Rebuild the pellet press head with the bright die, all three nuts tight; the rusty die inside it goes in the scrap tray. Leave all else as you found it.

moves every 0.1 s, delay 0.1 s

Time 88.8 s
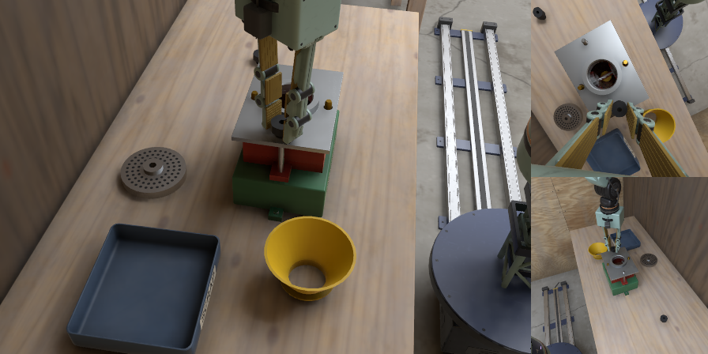C546 R508637414500600500578500437034e582463440

R500498500500461500500
R500498500500461500500
R500498500500460500500
R500498500500460500500
R500498500500461500500
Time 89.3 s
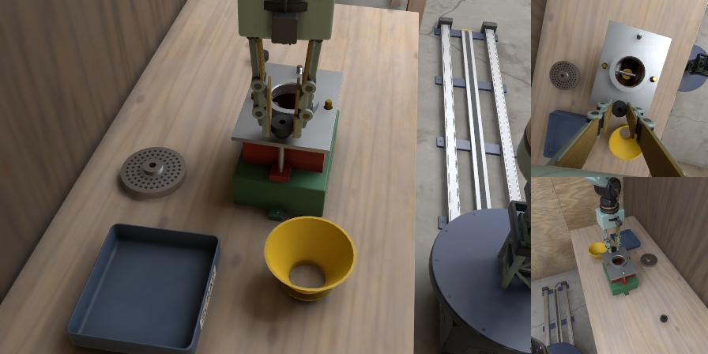C546 R508637414500600500600500508034e582463440

R500498500500461500500
R500498500500461500500
R500498500500461500500
R500498500500460500500
R500498500500461500500
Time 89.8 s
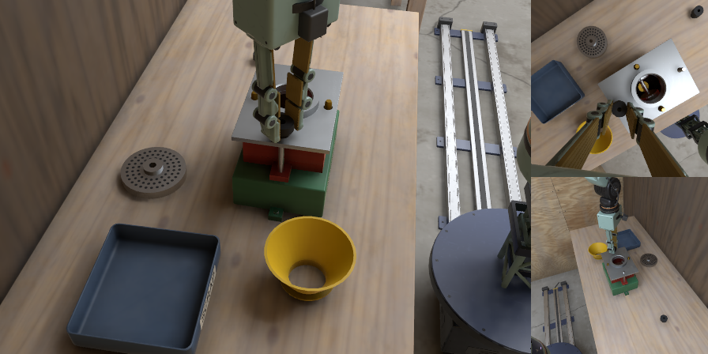C546 R508637414500600500567500574034e582463440

R500497500500461500500
R500497500500461500500
R500497500500461500500
R500497500500461500500
R500497500500470500500
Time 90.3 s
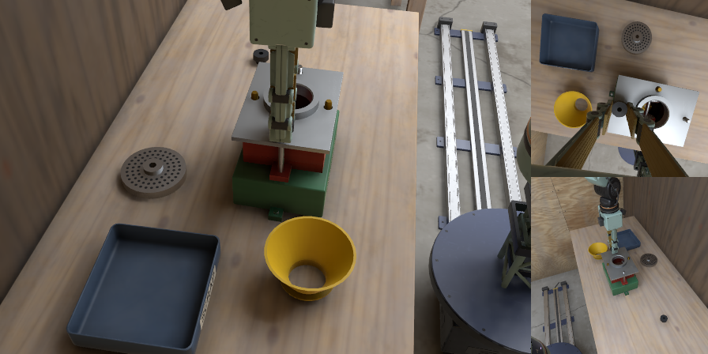C546 R509637414500600500498500600034e582463440

R500497500500486500500
hold
hold
R500497500500500500510
hold
hold
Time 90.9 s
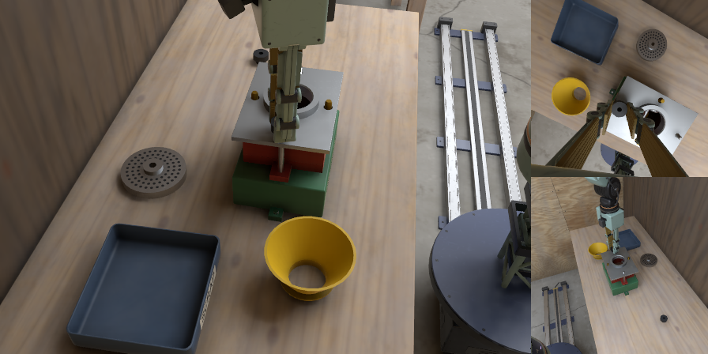C546 R508637414500600500486500599035e582463440

hold
R500501500500503500500
R500501500500517500500
R501501500500532500500
R500501500500540500500
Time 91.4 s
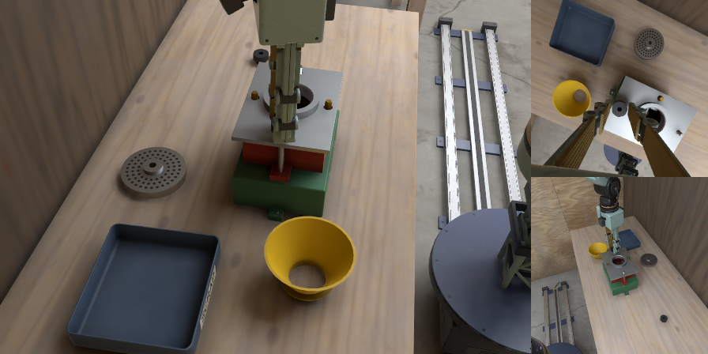C546 R508636413500600500503500600044e582463440

R500501500500541500500
R500501500500540500500
R500501500500540500500
R500500500500540500500
R500500500500540500500
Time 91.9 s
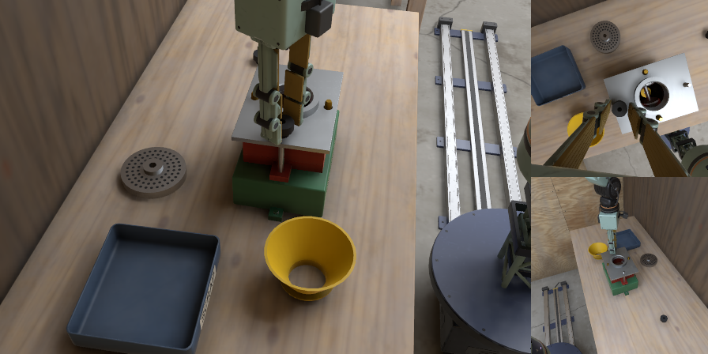C546 R508636413500600500572500569044e582463440

R500500500500540500500
R500501500500540500500
R500501500500540500500
R500500500500540500500
R501500500500540500500
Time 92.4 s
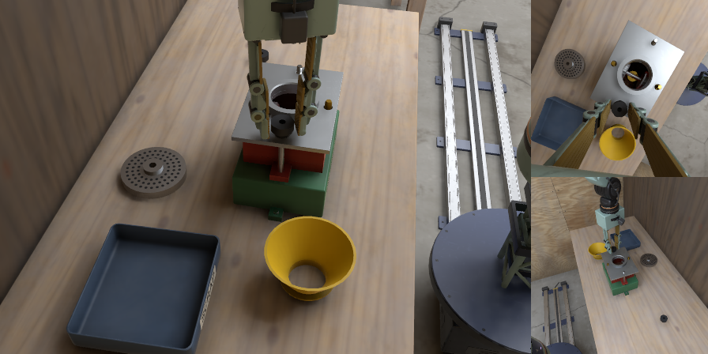C546 R508637414500600500600500499044e582463440

R501500500500535500460
R500500500500520500460
R499500500500506500460
hold
R500500500500499500490
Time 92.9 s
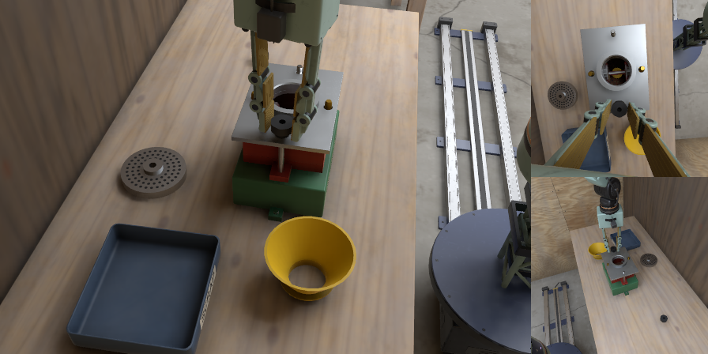C546 R508637414500600500591500459035e582463440

R500500500500499500490
R500500500500495500490
R500500500500480500500
R500500500500465500500
R500500500500460500500
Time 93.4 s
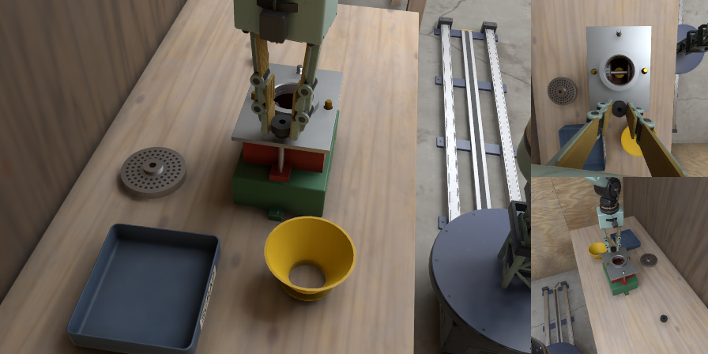C546 R508637414500600500598500479034e582463440

R500499500500460500500
R500499500500460500500
R500499500500459500500
R500499500500460500500
R500498500500460500500
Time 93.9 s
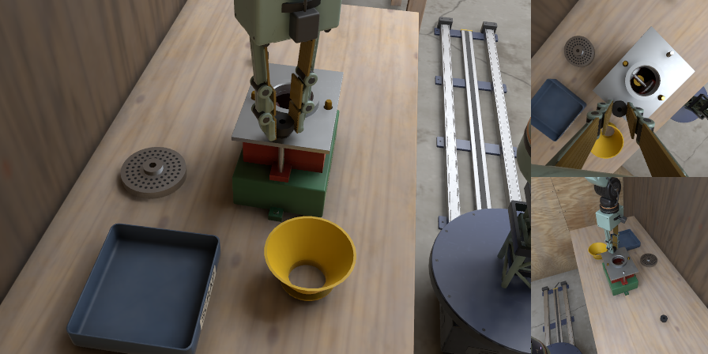C546 R508637414500600500584500554034e582463440

R500498500500460500500
R500498500500460500500
R500498500500460500500
R500498500500460500500
R500498500500460500500
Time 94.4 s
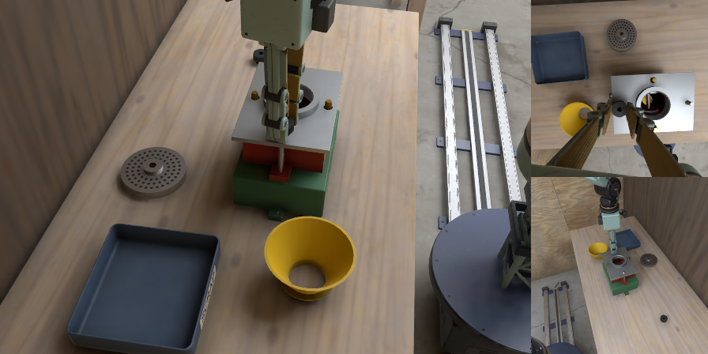C546 R508636414500600500523500597034e582463440

R500499500500467500500
R500500500500484500500
hold
R500500500500500500500
hold
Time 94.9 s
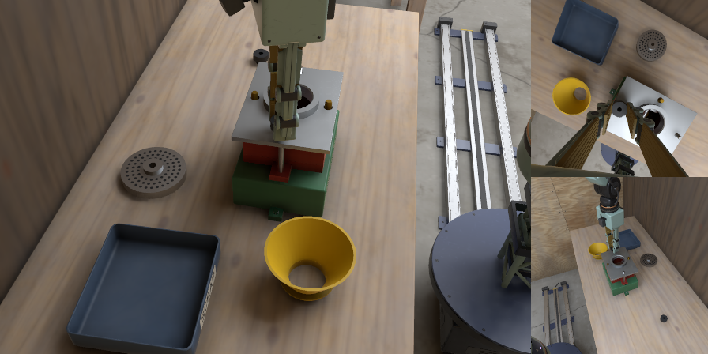C546 R508636414500600500486500599034e582463440

R500496500
R500487500
R505481497500504500500
R515482489500512500500
R524488482500521500500
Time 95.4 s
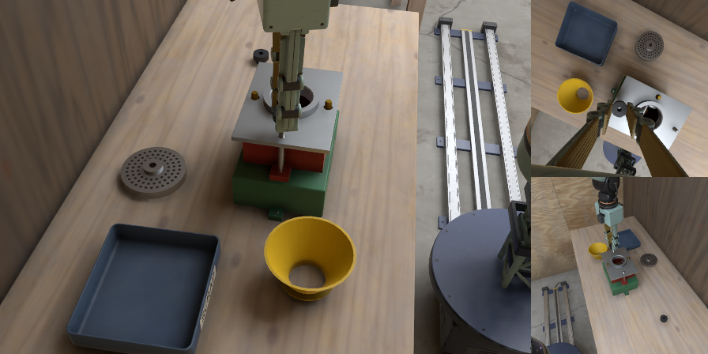C546 R511629412500600500494500600034e588459440

R530496477500529500500
R531503476500533499500
R531509476500534499500
R530513477499535498500
R529516478499535499500
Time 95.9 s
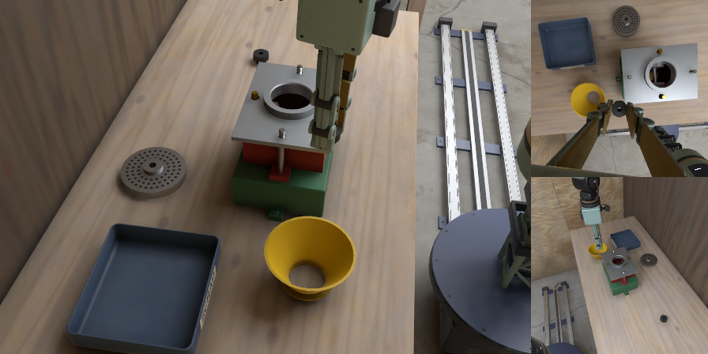C546 R528632399499600501553500585034e596456432

R528519479499534499500
R527522480499534499500
R524525481499535499500
R522528483499535499500
R521530484499535500500
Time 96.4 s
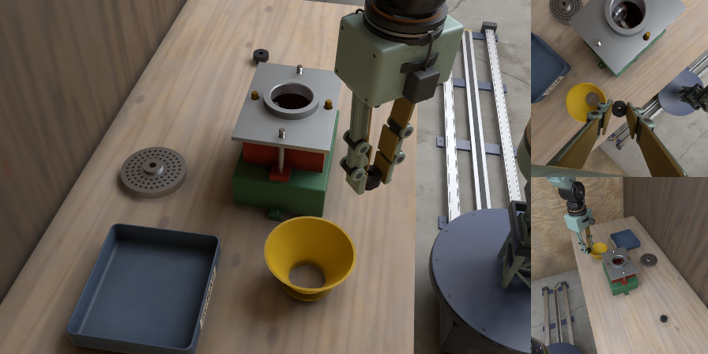C546 R542644388500600501594500534034e596460422

R519534486499536500500
R515536487498536500500
R512539491498537500500
R510541493499537500500
R507539495499533500500
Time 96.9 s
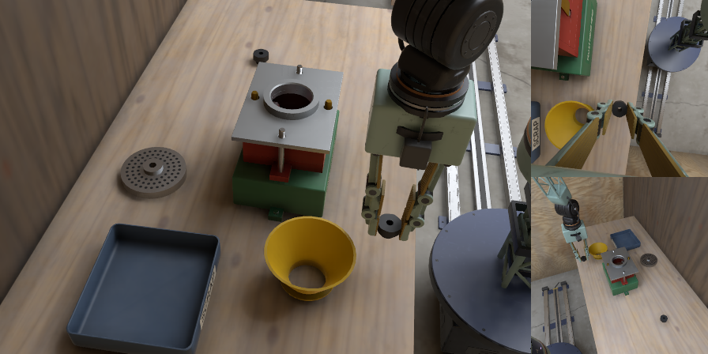C546 R550665382500600501594500466034e587472409

R503535498499523500500
R501526500499513500500
R500517500
R501509500
hold
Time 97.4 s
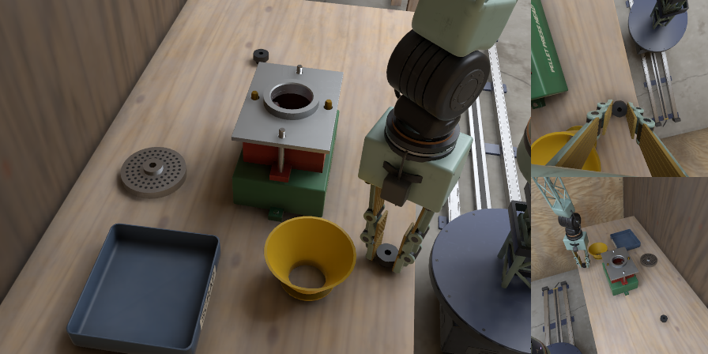C546 R551678382500600500583500445034e580481403

R500501500500500500500
hold
hold
R500501500500500500514
hold
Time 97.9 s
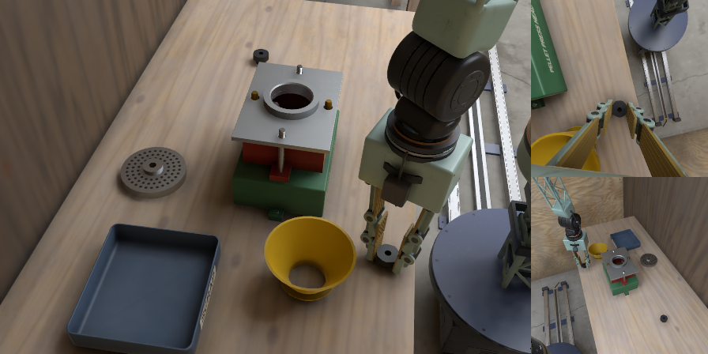C546 R551678382500600500583500444034e580481403

hold
hold
hold
hold
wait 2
R500490500
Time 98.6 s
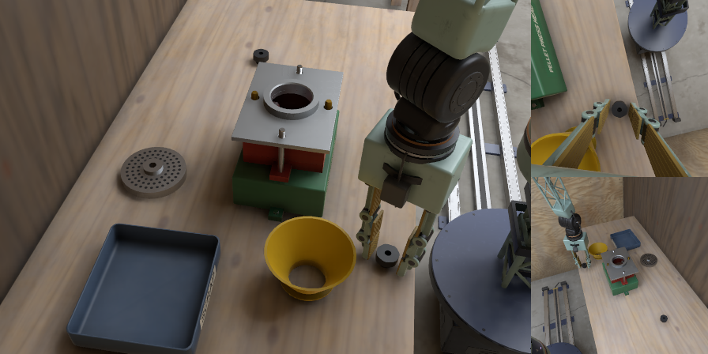C546 R551678382500600500583500445048e580481403

R500479500
R500466501500501500500
R497458503500503500500
R494449509500505500500
R489445516500507500500
